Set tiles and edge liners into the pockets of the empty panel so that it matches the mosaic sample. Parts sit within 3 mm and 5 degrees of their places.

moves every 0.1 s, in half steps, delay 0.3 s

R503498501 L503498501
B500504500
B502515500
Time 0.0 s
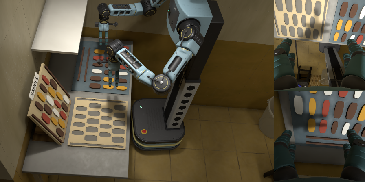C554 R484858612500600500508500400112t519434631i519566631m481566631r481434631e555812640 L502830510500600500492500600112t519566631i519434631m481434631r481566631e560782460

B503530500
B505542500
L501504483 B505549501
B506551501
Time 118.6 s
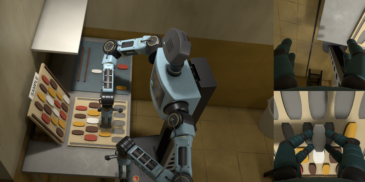C554 R496896472501600501496501400024t519480630i519520631m481520631r481480631e501822546 L519867394500600500482500598112t519566631i519434631m481434631r481566631e578800346

hold
hold
hold
hold
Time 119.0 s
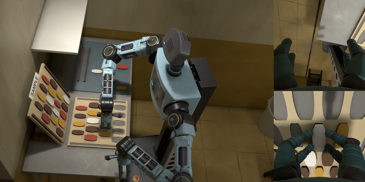C554 R496899469500600500496500400024t519480630i519519631m481520631r481480631e501823543 L519866394500600500482500598112t519566631i519434631m481434631r481566631e578800346

hold
hold
R501500506
hold
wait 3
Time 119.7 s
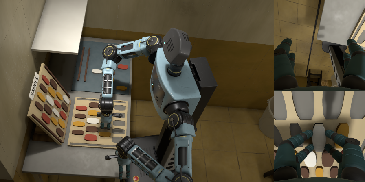C554 R496899469500600500497500400024t519480630i519519631m481520631r481480631e501823543 L519866394500600500482500598112t519566631i519434631m481434631r481566631e578800346

R501506502
R499514503
R501518502
R501518502t500503499i500493498m500494498r500508497
R501512502t500501499i500498499m500498499r500503499
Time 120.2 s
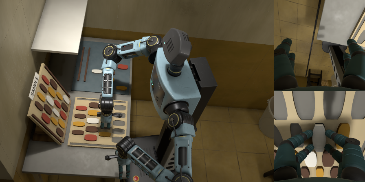C554 R496900470500600500497500400024t519480630i519519631m481520631r481480631e501824543 L519866394500600500482500598112t519566631i519434631m481434631r481566631e578800346

Rt500499500i500501500m500501500r500499500
Rt500498500i500502500m500502500r500497500
R501498502i500502500
R501488502
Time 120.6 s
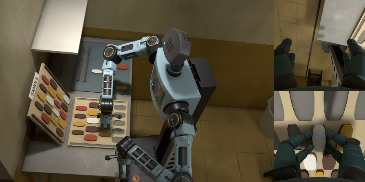C554 R496902470500600500496500400025t519479630i519521631m481521631r481479631e502825543 L519866394500600500482500598112t519566631i519434631m481434631r481566631e578800346

R502476503t500499500i500503500m500503500r500497500
R503464510t500498500i500503500
R505458520t500498501
R508460549
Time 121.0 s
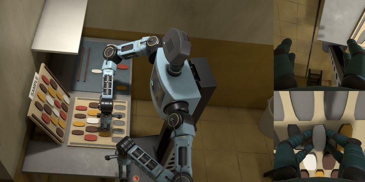C554 R496901470500600500497500400029t519477630i519523631m481523631r481477631e501824543 L519867394500600500482500598112t519566631i519434631m481434631r481566631e578800346

R513468576i500501500m500501500
R518480608
R523490628
R526498641e549458620
